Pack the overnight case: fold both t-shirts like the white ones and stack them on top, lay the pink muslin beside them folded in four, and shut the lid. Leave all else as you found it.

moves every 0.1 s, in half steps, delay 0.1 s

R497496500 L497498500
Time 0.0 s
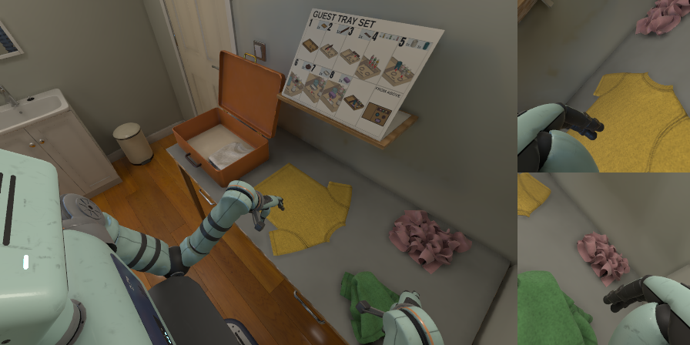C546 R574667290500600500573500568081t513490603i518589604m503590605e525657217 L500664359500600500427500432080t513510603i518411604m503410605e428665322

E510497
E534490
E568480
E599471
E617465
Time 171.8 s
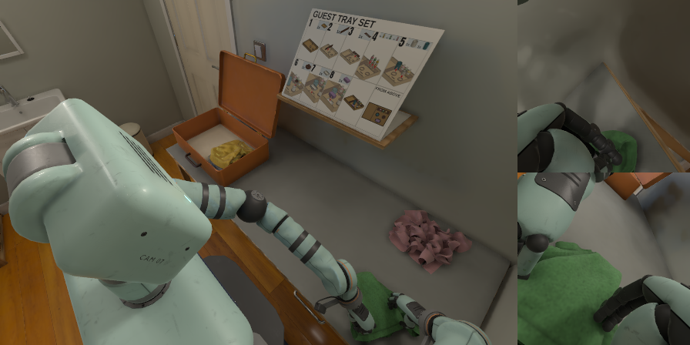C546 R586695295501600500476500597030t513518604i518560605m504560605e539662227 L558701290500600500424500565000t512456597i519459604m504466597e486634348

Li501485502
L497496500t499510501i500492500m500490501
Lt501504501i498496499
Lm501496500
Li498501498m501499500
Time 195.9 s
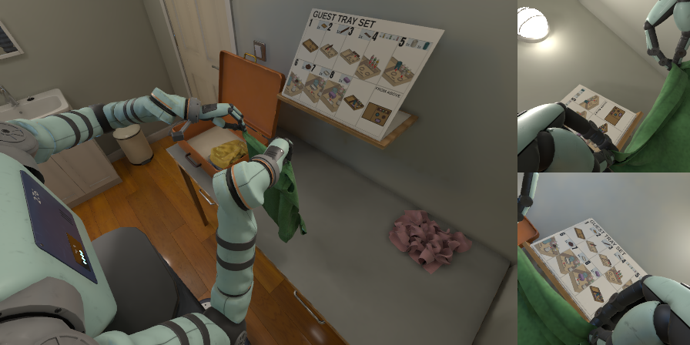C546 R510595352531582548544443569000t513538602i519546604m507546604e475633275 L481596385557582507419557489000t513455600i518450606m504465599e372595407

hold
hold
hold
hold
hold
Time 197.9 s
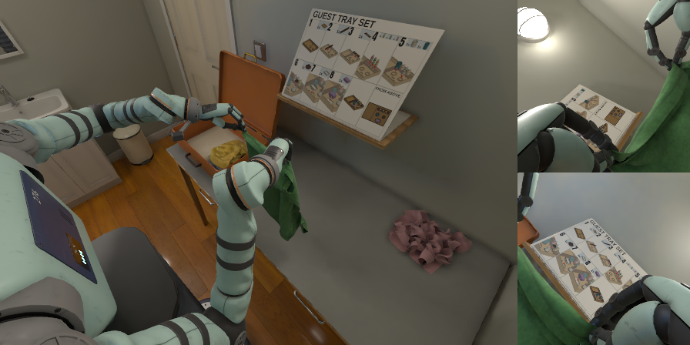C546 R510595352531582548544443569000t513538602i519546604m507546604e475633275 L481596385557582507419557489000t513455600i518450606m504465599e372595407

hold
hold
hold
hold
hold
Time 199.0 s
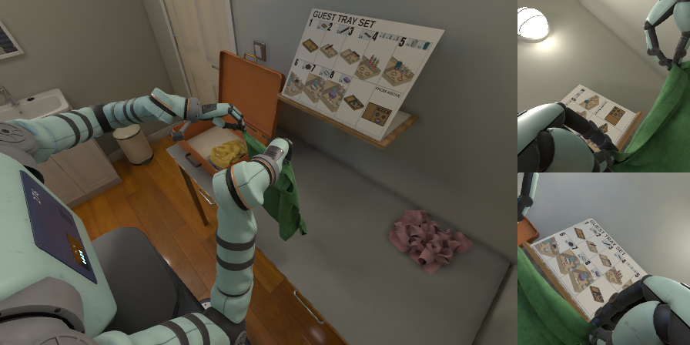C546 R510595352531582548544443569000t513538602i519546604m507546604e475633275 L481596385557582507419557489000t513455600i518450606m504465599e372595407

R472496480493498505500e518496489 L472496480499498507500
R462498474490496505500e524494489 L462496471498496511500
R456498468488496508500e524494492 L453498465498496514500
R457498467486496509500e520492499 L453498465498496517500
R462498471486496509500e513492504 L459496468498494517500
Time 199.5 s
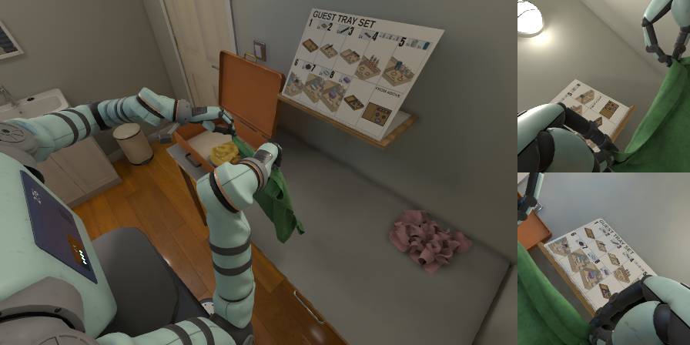C546 R502596347526586543544450574000t513538602i519546604m507546604e479632273 L473596380550586507415551487000t513454600i518450606m504465599e369592408

R465500473486494509500e509492508 L465498471497494516500
R468502476486494509500e509492508 L468502473497496516500
R472508477488496508500e509496502 L471508476498498514500
R473516479489498506500e512498490 L473516479498498514500
R475532480489498506500e521500468 L476530478498498514500
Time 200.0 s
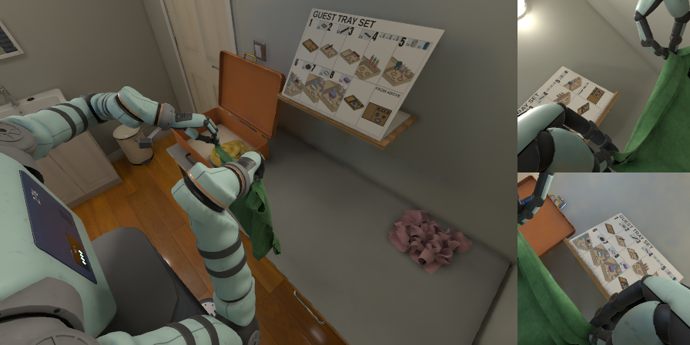C546 R492598339517593532545464582000t513538602i519546604m507546604e483630272 L462598372536593507409536481000t513454600i518450606m504465599e369586410

R481542483489498506500e529500453 L481542480498498511500
R485538487492498506500e518502460 L487538485498498509500
R492528490493498505500 L492528490499498507500
R497514494 L497514494
hold
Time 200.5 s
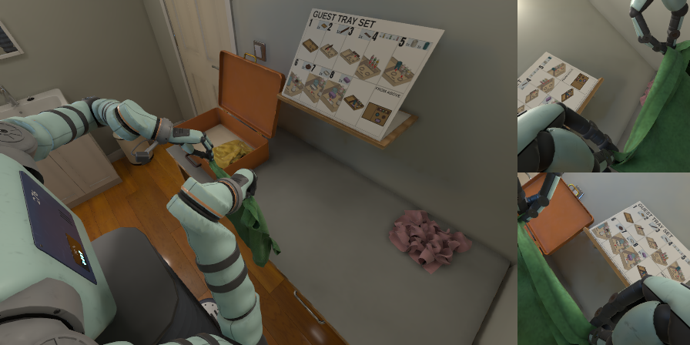C546 R488607336513596525545472585000t513538602i519546604m507546604e486630264 L458607369527596506406528479000t513454600i518450606m504465599e369590408

hold
hold
R497496497
hold
hold
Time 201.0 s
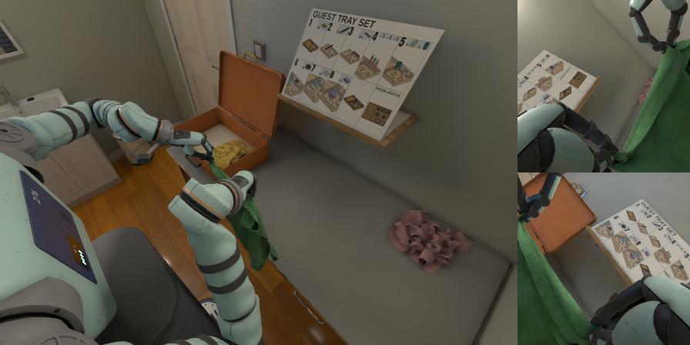C546 R488608336513596524545473585000t513538602i519546604m507546604e486631264 L458608369527596506406528479000t513454600i518450606m504465599e369590408

hold
R500498497 L497498497
R500508497e501510499 L499508499e500508500
R500524497e501526501 L499522499e501524501
R499540499e501542501 L500538497e503542503
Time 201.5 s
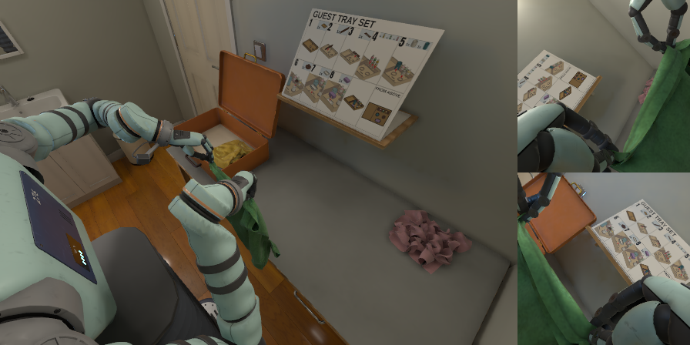C546 R488609336513596524545473585000t513538602i519546604m507546604e486631263 L458609369527596506406528479000t513454600i518450606m504465599e369591408

R500548500e500548497 L500548497e501550501
R501548499e500546494 L499548499e500550500
R500540497e501544501 L499540499e503544503
R498536496e502544507 L500536497e504542504
R499536499e500544508 L500536497e506542503
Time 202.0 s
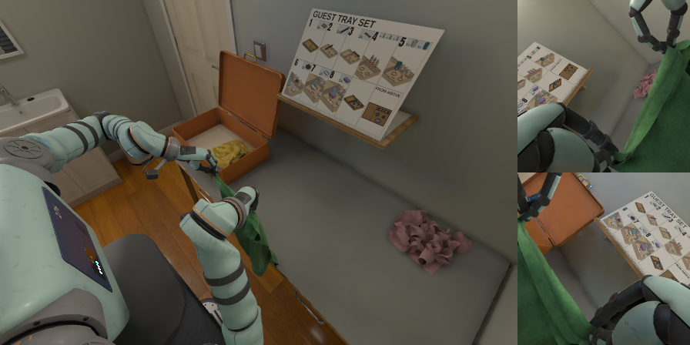C546 R488622336513596524545473585000t513538602i519546604m507546604e486644262 L458622369527596506406528479000t513454600i518450606m504465599e369604409

R499534499e500542508 L498534496e510572492
R497528497e502540515 L498528496e518626468
R498514496e501532523 L499516499e528636455
Le521582465
L499496499
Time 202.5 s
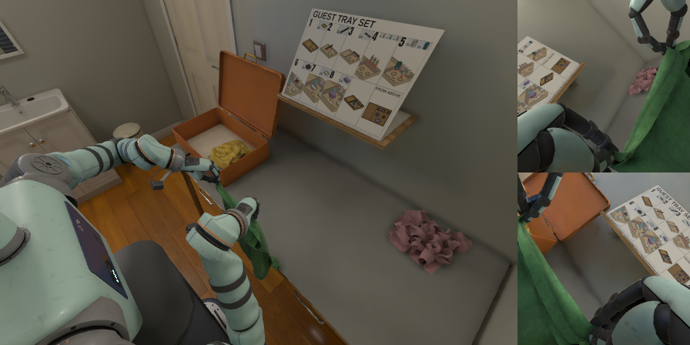C546 R488631336513596524545473585000t513538602i519546604m507546604e486656267 L458631369527596505406527479000t513454600i518450606m504465599e374632402

hold
hold
hold
hold
hold
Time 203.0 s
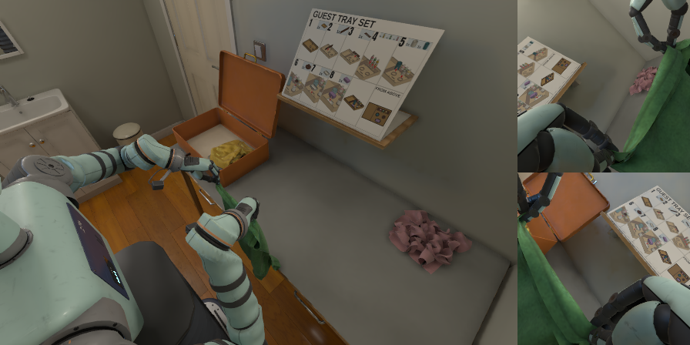C546 R488630336513596524545472585000t513538602i519546604m507546604e486655267 L458630369527596506406528479000t513454600i518450606m504465599e374632402

hold
hold
hold
hold
hold
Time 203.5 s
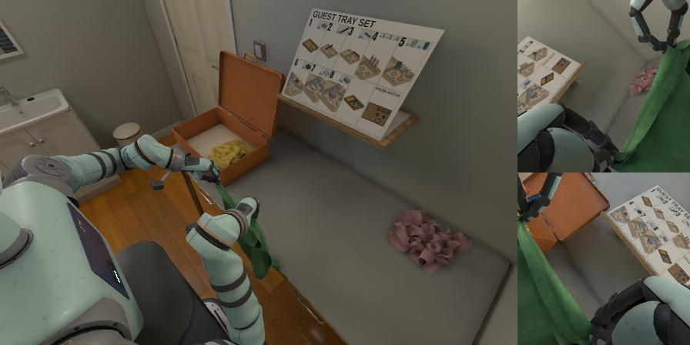C546 R488631336513596524545473585000t513538602i519546604m507546604e486655267 L458630369527596506406528479000t513454600i518450606m504465599e374632402

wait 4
R499500499 L500500497
R501510501 L501510501501500501500
R506522505499500501500 L504522504500500503500
R510534509 L509534508
R513542512497500500500 L513542512500500503500e486528479
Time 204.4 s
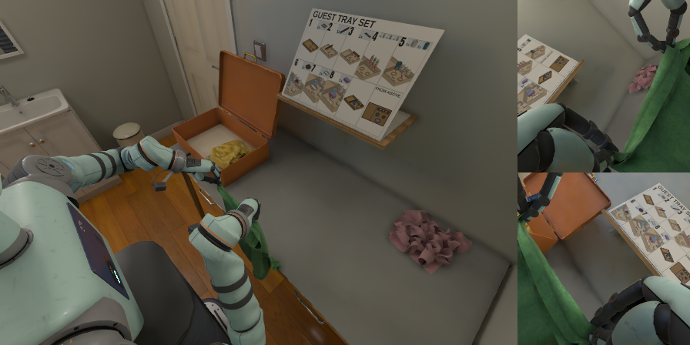C546 R489633337512596524545473585000t513538602i519546604m507546604e487656264 L459633370526596506406527479000t513454600i518450606m504465599e373633401

R515546513496500502500 L515546513500500506500e489526479
R516546515497500503500 L516546515e491520483
R518544516497500503500 L516546518500500503500e491518486
R516544518496500502500 L516546518499500504500
R518542516 L518542516499500504500
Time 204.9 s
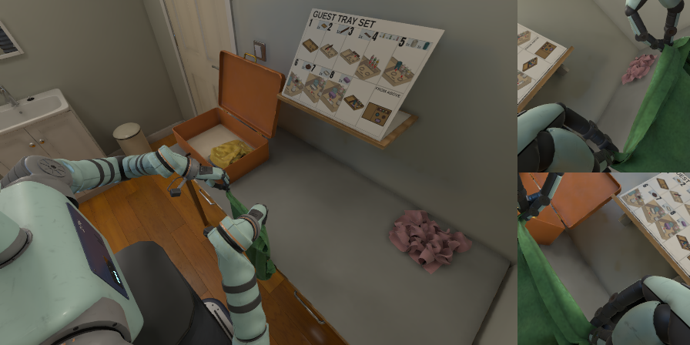C546 R494648342510597520545477586000t513538602i519546604m507546604e488656256 L464648375522597505405523479000t513454600i518450606m504465599e370640396

R519542515499500501500 L518542516500500503500
R519542517497500503500 L519542517500500503500
R521540519494500503500 L521540519499498504500
R522538520494500503500 L524538519500498506500
R524540522496500502500 L525538520500498506500
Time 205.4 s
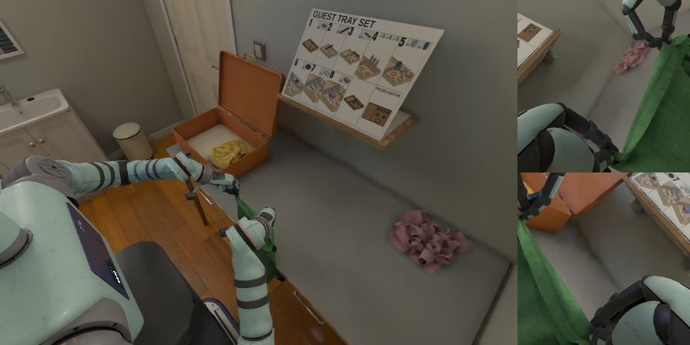C546 R499660347508598516546482587000t513539602i519546604m507546604e490655255 L469660380518598504404518478000t513454600i518450606m504465599e372642393

R525540520496500502500 L524538522497498506500
R524538522494500503500 L524538522497498506500
R525536523494500503500 L524538522500498506500
R525536523496500502500 L525536523500498506500
R525534523496500502500 L525536523499498504500
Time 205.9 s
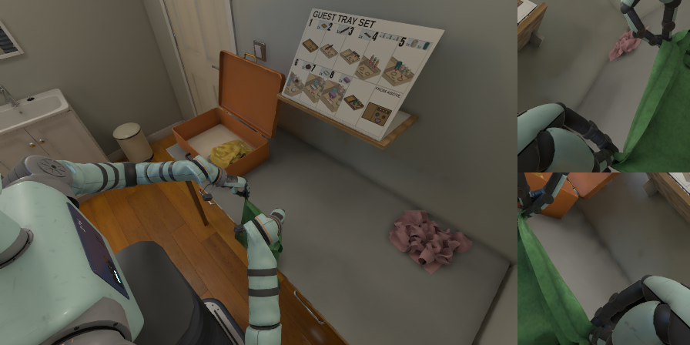C546 R506671353506599511546487588000t513539602i519546604m507546604e491654258 L476671386512599503404513477000t513454600i518450606m504465599e376643393

R527534524494500503500 L527536524499498504500
R527534524496500502500 L528534523500498506500
R525534523496500502500 L525536523500498506500
R527532521496500502500 L525534523499496504500
R528532523496500502500 L527534524499496504500
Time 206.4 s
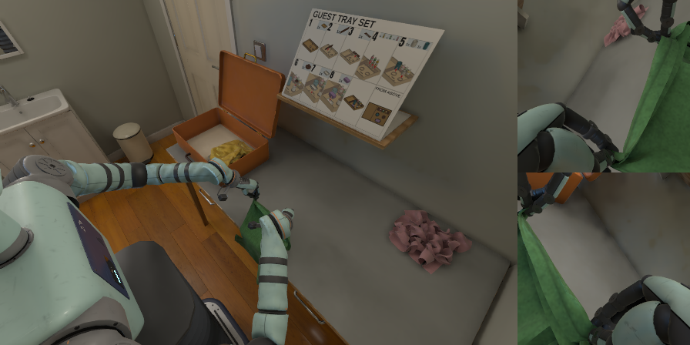C546 R513681360504600506546493588000t513539602i519546604m507546604e493651264 L483682393507600502403507475000t513454600i518450606m504465599e384643391

R527532524497500503500 L527534524499496504500
R527530527497500503500 L528534526500496506500
R528528526494500503500 L528532526500496506500
R528526526 L528530526499496504500
R530524527497500500500 L530526527
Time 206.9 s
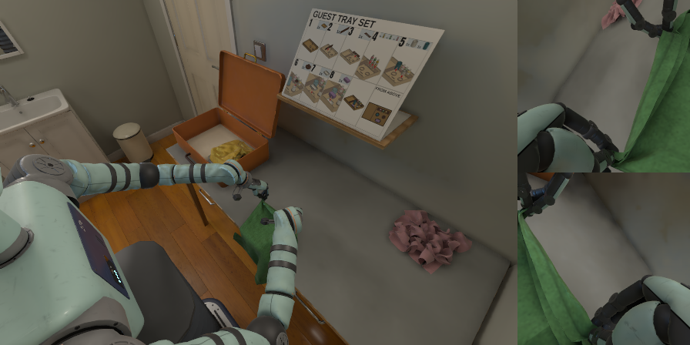C546 R521691367501600502546498589000t513539602i519546604m507546604e495647273 L491692400501600501404501472000t513454600i518450606m504465599e395641389

R531522528497500500500 L533524530501498501500
R533520530 L534522531
R533516530 L533518530500500500500
R527510524 L527512521
R519506515 L516506515
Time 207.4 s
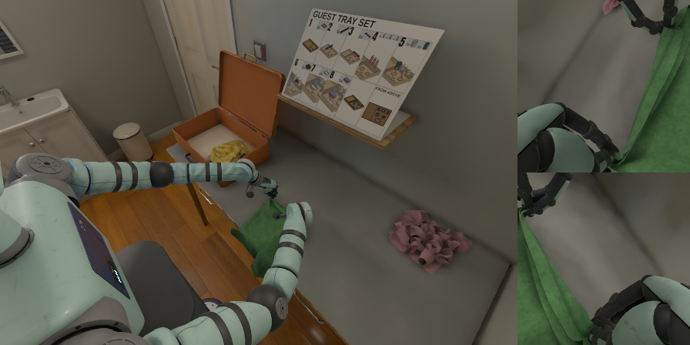C546 R530698376500600500546501589000t513539602i519546604m507546604e495638287 L500700408499600500404499470000t513454600i518450606m504465599e410636384

L506500508
R499496499 L500496500
hold
hold
hold
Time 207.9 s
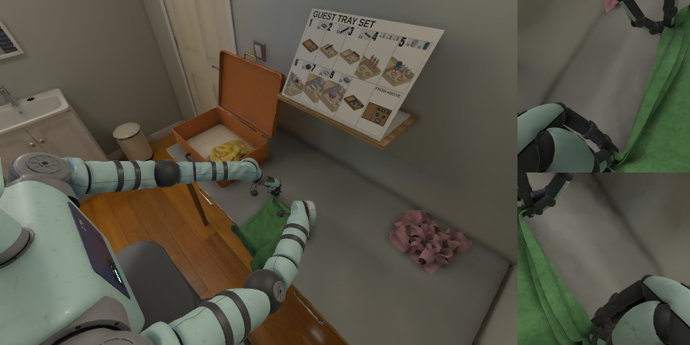C546 R533699378500600500546500589000t513539602i519546604m507546604e495635292 L503701411500600500405500470000t513454600i518450606m504465599e415633382

hold
L496496499
R497494497
hold
hold
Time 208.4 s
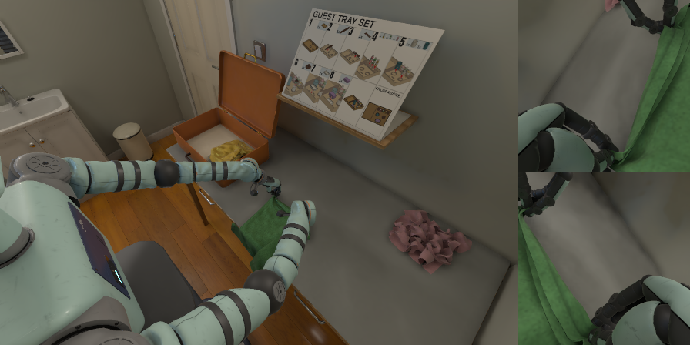C546 R533699378500600500546500589000t513539602i519546604m507546604e495635292 L503701411500600500405500470000t513454600i518450606m504465599e415633382

hold
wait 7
B504500500
B515500500
B529500500
R506504505 B540500500
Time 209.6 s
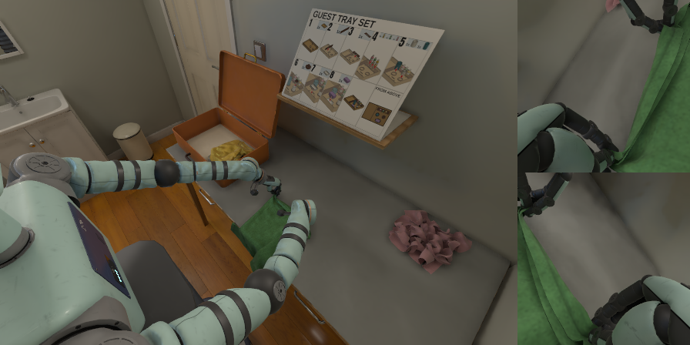C546 R535698380501600500546499589000t513539602i519546604m507546604e499635297 L505700413500600500405500470000t513454600i518450606m504465599e420633386

B544500501
B541500501
B532500500
B517500500
hold
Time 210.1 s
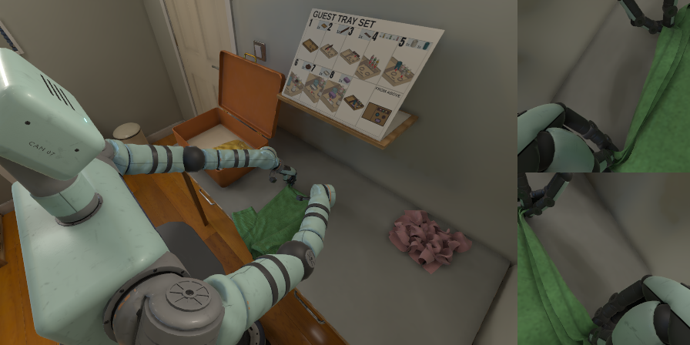C546 R552701396499600499546501589000t513539602i519546604m507546604e512635308 L522703428499600499405499470000t513454600i518450606m504465599e432633398

hold
L490488491
hold
hold
hold
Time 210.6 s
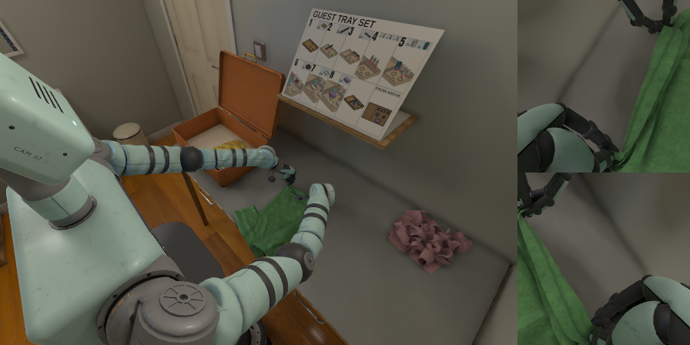C546 R550698394500600500546500589000t513539602i519546604m507546604e513635309 L520700427500600500405500470000t513454600i518450606m504465599e433633399

hold
hold
hold
hold
hold
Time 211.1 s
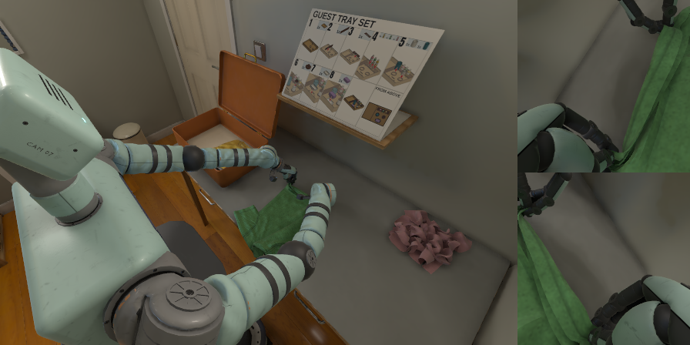C546 R551699395500600500546500589000t513539602i519546604m507546604e513635309 L521701428500600500405500470000t513454600i518450606m504465599e433633399

hold
Rt504526484i498479489m498490495
Rt502513494i498488495m498495498
Rt500496502i499500500m498502501
Rt500490503i500503501m498504502
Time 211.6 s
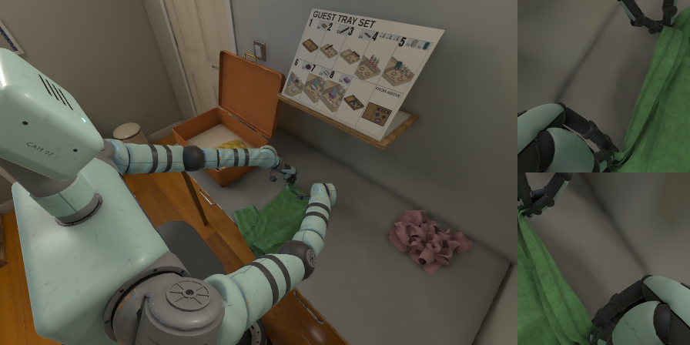C546 R551699395500600500546500589000t513538602i518547605m506546604e513635309 L521701428500600500405500470000t513454600i518450606m504465599e433633399

Rt500489502i500503500m498504501
Ri500503500
Rt500497501i500501500
Rt500499500i500501500m500501500
R499494499t500499500i500502500m500502500
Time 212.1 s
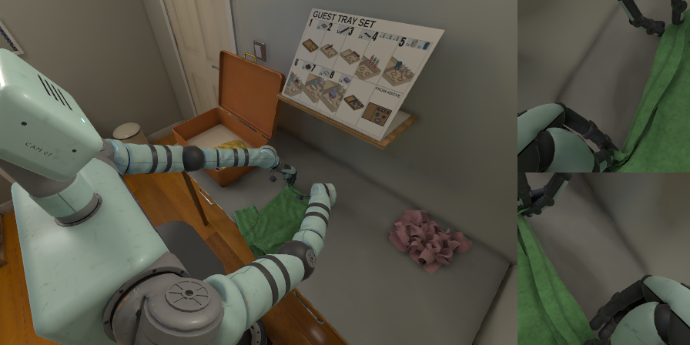C546 R551699395500600500546500589010t512527605i518550605m503550605e513635309 L521701428500600500405500470000t513454600i518450606m504465599e433633399

hold
hold
hold
Rt500497500i500503500m500503500
R499494499
hold
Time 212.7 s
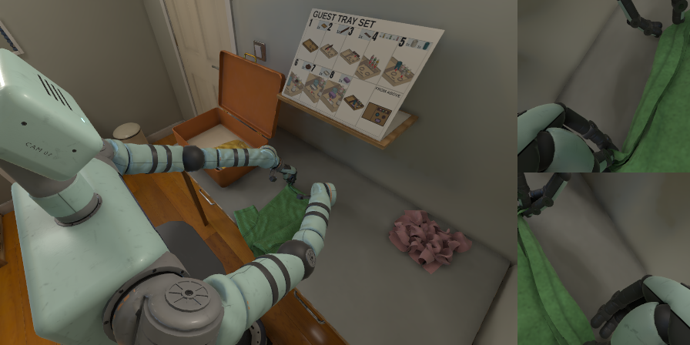C546 R551699395500600500546500589015t512525604i518553605m503553605e513635309 L521701428500600500405500470000t513454600i518450606m504465599e433633399

hold
Rt500497500i500503500m500503500
R500494500t501500500i500501500m500501500
R503490503t500495500i500505500m500505500
R507484507t500498500i500501500m500502500
R510476504t500496500i500504500m500504500
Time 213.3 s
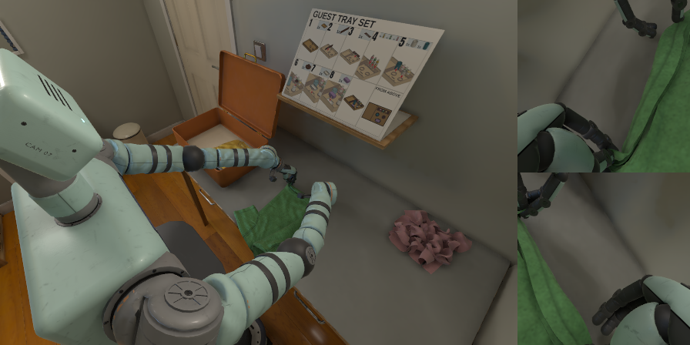C546 R552698396500600500546500589022t513522604i518557605m503557605e513634310 L521701428500600500405500470000t513454600i518450606m504465599e433633399

R514464499i500502500
R518454492
R520448483m501500500
R522452476t500499500i500501500m501501500
R518460471m501500500
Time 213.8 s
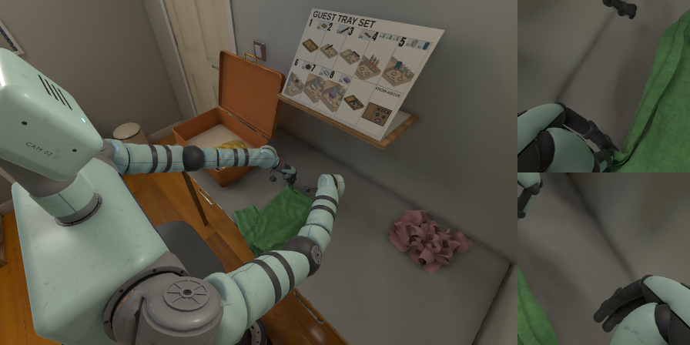C546 R557689396500600500546500589029t512519604i518560605m503561605e517631309 L521701428500600500405500470000t513454600i518450606m504465599e433633399

R514468467t500498500i500501500m500501500
R514472461t500499500
R512472457t500498500i500501500m499501500
R510476450t500499500
R509480443t500498500i500501500m500501500
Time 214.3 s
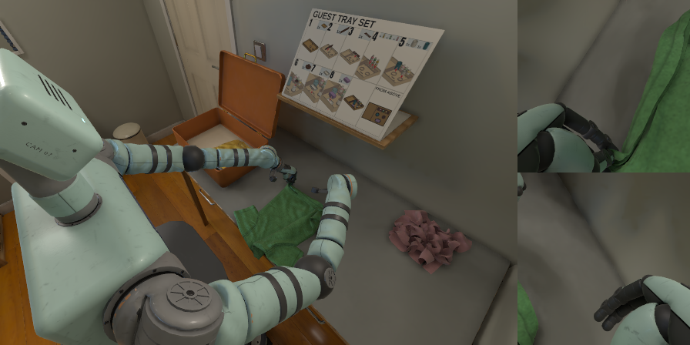C546 R562680385500600500546500589032t512517604i518562605m503562605e523635295 L521701428500600500405500470000t513454600i518450606m504465599e433633399

R506484437t500499500
R503490443i500501500m500501500
R502494456
R502496474
R498496490
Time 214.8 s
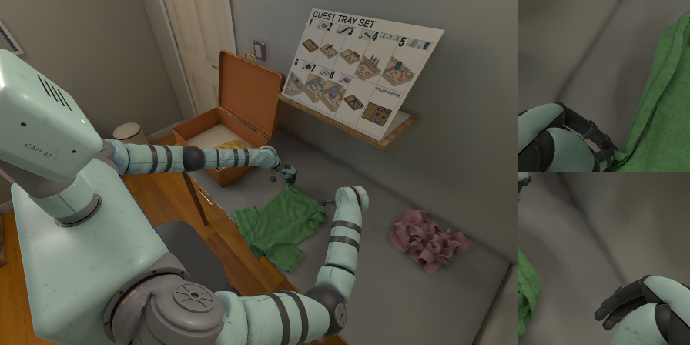C546 R564677371500600500546500589034t512516604i518563605m503563606e525638282 L521701428500600500405500470000t513454600i518450606m504465599e433633399

hold
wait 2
R499496499
hold
R500496500
hold
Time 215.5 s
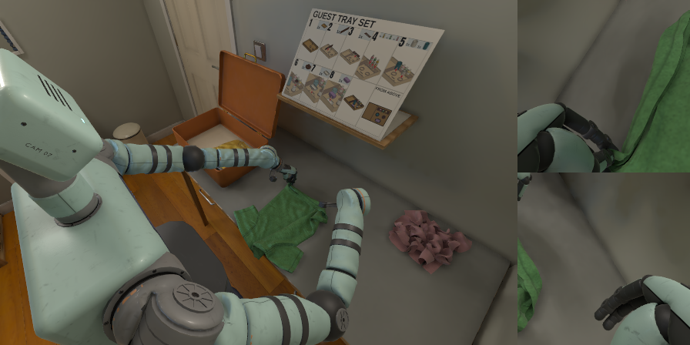C546 R564677370500600500546500589034t512516604i518563605m503563606e525638282 L521701428500600500405500470000t513454600i518450606m504465599e433633399

hold
R496498502501502499500
R485506508501506499500t500498500i500501500m500501500
R472516515500510500500t500497500i500502500m500503500
R466526523500514500500i500503500
